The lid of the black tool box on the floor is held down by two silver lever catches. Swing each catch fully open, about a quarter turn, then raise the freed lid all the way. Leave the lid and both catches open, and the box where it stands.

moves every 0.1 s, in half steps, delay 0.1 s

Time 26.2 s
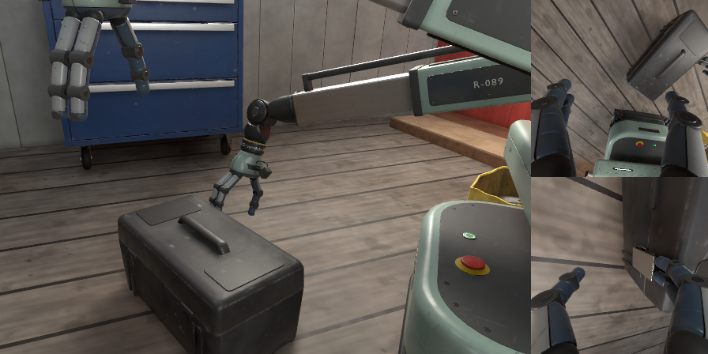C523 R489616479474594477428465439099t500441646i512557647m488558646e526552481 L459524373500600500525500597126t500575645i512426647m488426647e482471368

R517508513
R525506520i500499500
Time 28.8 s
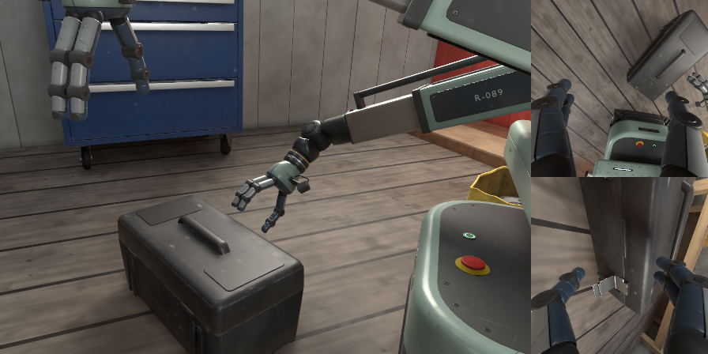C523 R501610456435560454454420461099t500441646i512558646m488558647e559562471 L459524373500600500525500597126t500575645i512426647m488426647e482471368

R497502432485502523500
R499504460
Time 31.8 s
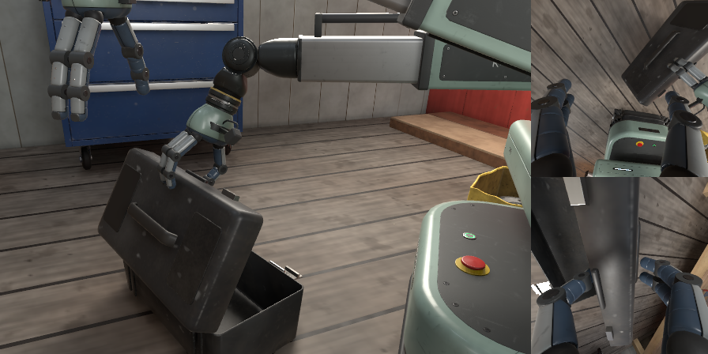C523 R468572419462590479431457442062t500459645i512538646m488538646e517517429 L459524373500600500525500597126t500575645i512426647m488426647e482471368

R438498448500500500500t500499500i500501500
R438508448t500501500
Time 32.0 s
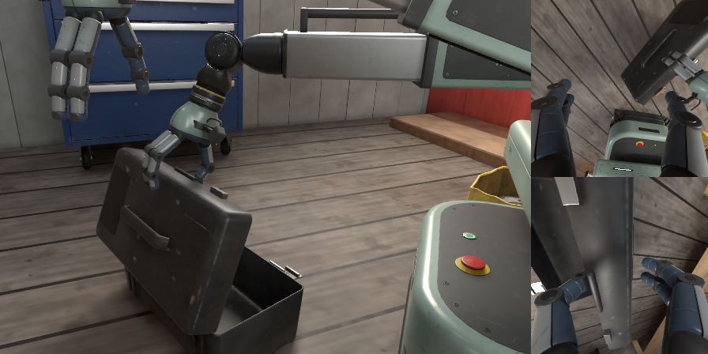C523 R461572413462590479431457442064t500457645i512539646m488539646e511516425 L459524373500600500525500597126t500575645i512426647m488426647e482471368

R439520446496500505500t500502500
R438526448494500507500t500502500
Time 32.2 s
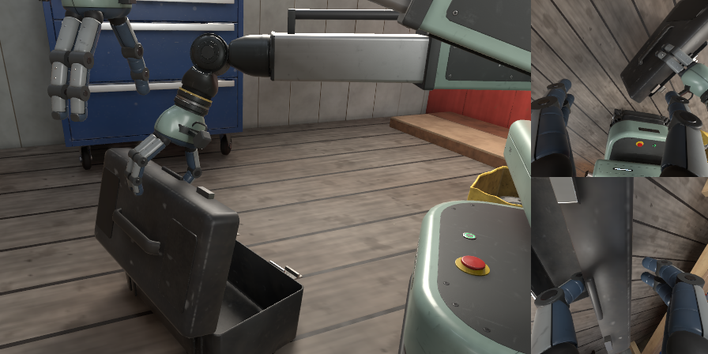C523 R457573410461590479431457442064t500458645i512539646m488539646e506518422 L459524373500600500525500597126t500575645i512426647m488426647e482471368

R441530451493500510500
R446528457493500510500
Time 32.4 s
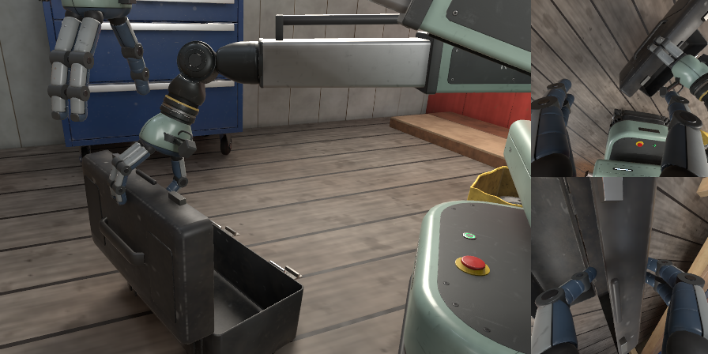C523 R452576405459588477432454443064t500459645i512540646m488540647e502521419 L459524373500600500525500597126t500575645i512426647m488426647e482471368

R456524464493500510500
R465518471493500510500m500498500
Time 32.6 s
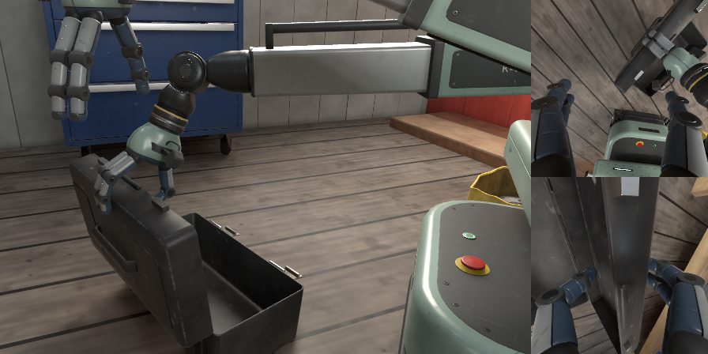C523 R447579401456586474434450444063t500459645i512540646m488540647e499524417 L459524373500600500525500597126t500575645i512426647m488426647e482471368

R475514480493500508500
R482510484493500508500m500498500
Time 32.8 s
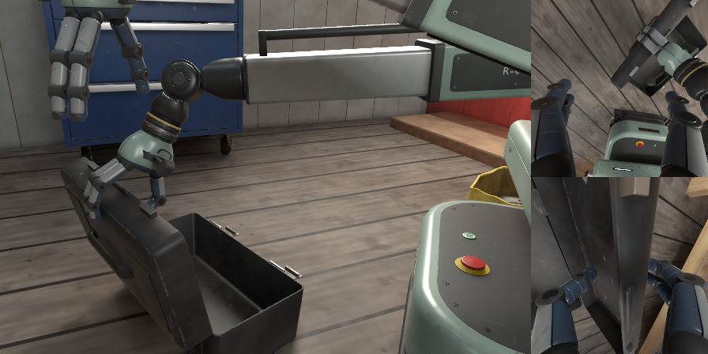C523 R444581399454585473435447445063t500459645i512540646m488540647e497526416 L459524373500600500525500597126t500575645i512426647m488426647e482471368

R487508488494500507500m500498500
R488508490
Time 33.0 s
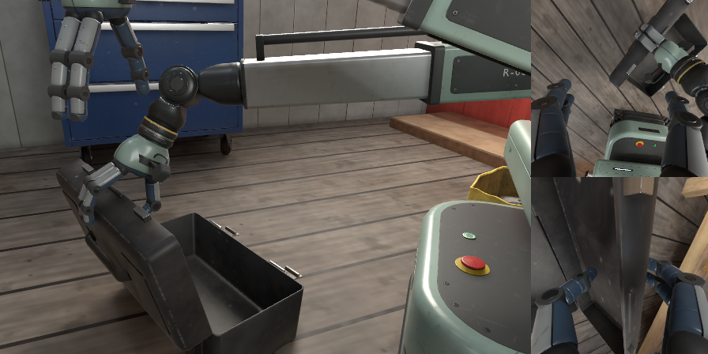C523 R443581398453584472436446446063t500459645i512540646m488539647e497528415 L459524373500600500525500597126t500575645i512426647m488426647e482471368

R493504494497500503500
R497502497m500501500
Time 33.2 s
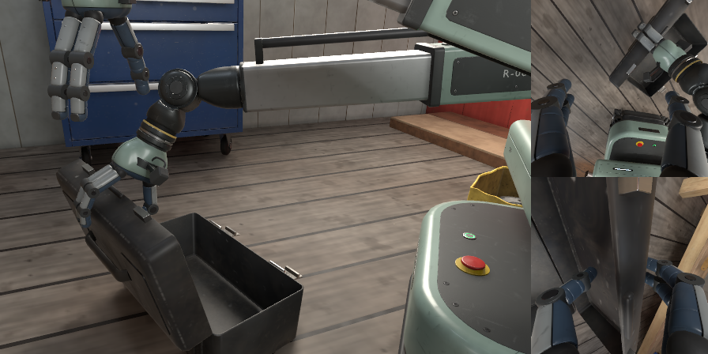C523 R442582397452583471437444446063t500459645i512540646m488538647e497529415 L459524373500600500525500597126t500575645i512426647m488426647e482471368

hold
hold
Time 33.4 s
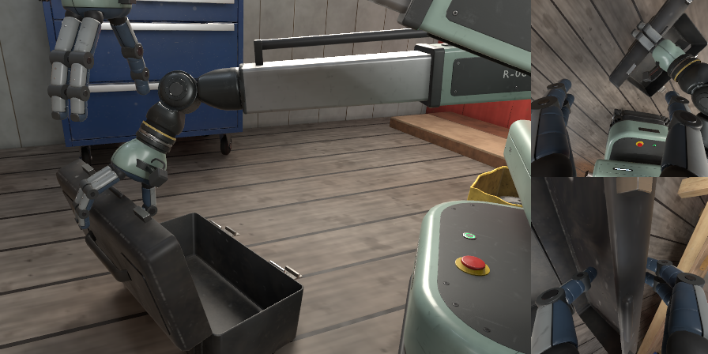C523 R442582397452583470437444446063t500459645i512540646m488539647e497529415 L459524373500600500525500597126t500575645i512426647m488426647e482471368

R498486499t500488500i500512500m500512500
R497472497t500475500i500523500m500523500
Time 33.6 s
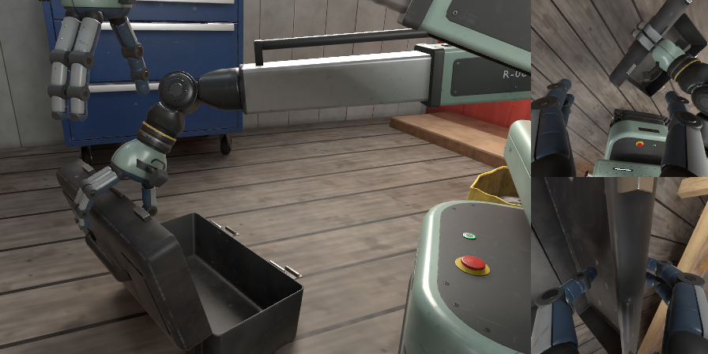C523 R442582397452583470437444446067t500457646i512542647m488541647e497529415 L459524373500600500525500597126t500575645i512426647m488426647e482471368

R500454500t500467500i500529501m500529501
R508440507t500478500
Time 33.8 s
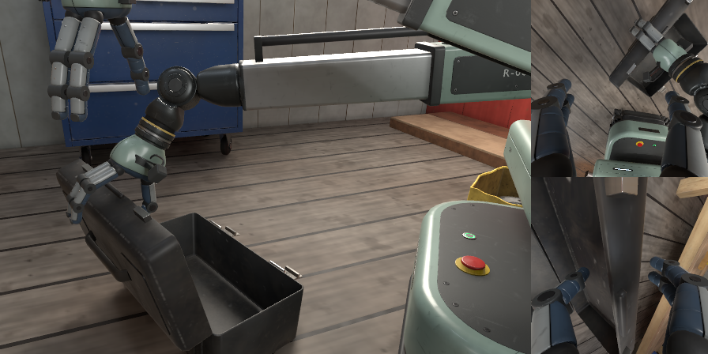C523 R442578397452582470437444446107t500436647i512561648m488560648e497526415 L459524373500600500525500597126t500575645i512426647m488426647e482471368

R528424525i500511499m500512499
R547412539t500497499i500506499m500506499
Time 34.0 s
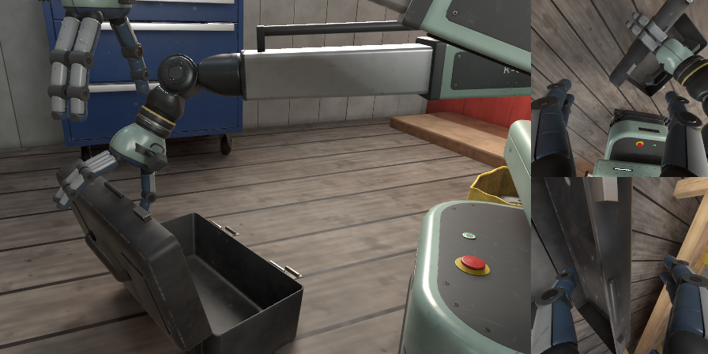C523 R445570399452583471437444446126t500426646i512571647m488571647e498521416 L459524373500600500525500597126t500575645i512426647m488426647e482471368

R551404545
R549404540
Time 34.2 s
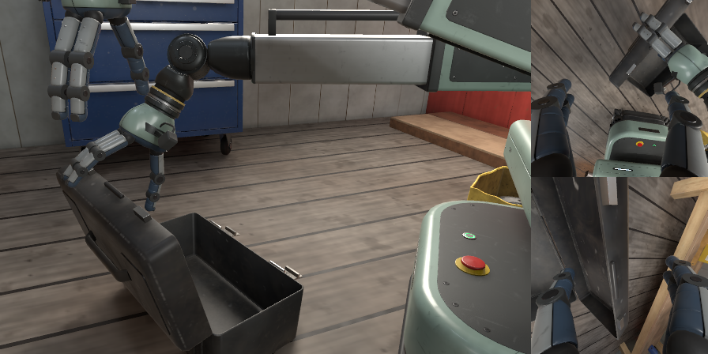C523 R448564402452582471437444446126t500425646i512574647m488574647e503514420 L459524373500600500525500597126t500575645i512426647m488426647e482471368

R544412536
R540424533
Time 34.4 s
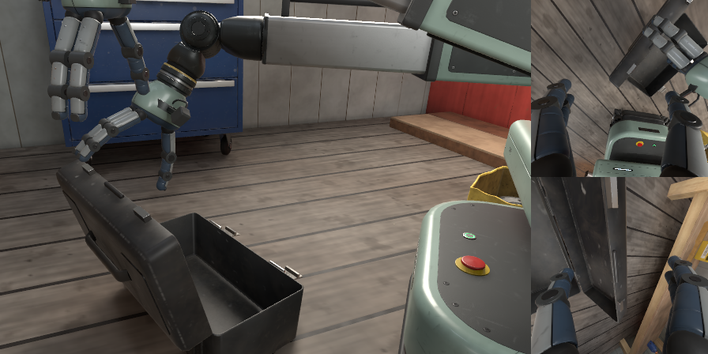C523 R452556406452582471437444446126t500425645i512575646m488574647e507507422 L459524373500600500525500597126t500575645i512426647m488426647e482471368

R529450523
hold
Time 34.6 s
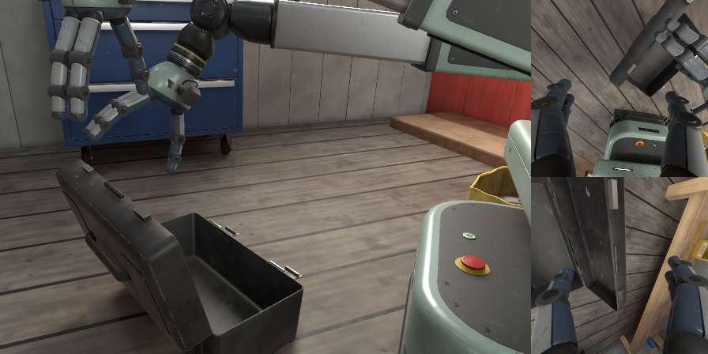C523 R455551408452582471437444446126t500425645i512575646m488574647e510502424 L459524373500600500525500597126t500575645i512426647m488426647e482471368

hold
hold
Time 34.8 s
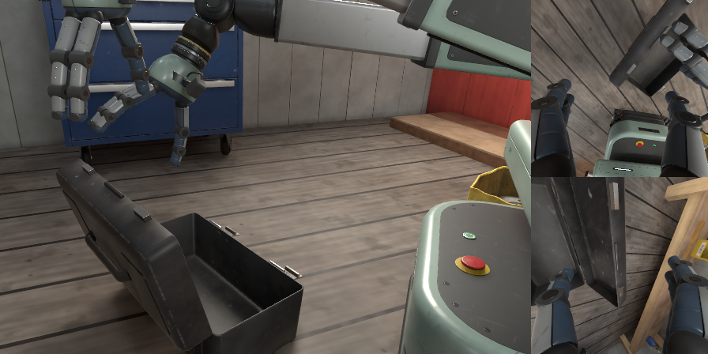C523 R456550409452582470437444446126t500425645i512575646m488574647e510502425 L459524373500600500525500597126t500575645i512426647m488426647e482471368

hold
hold
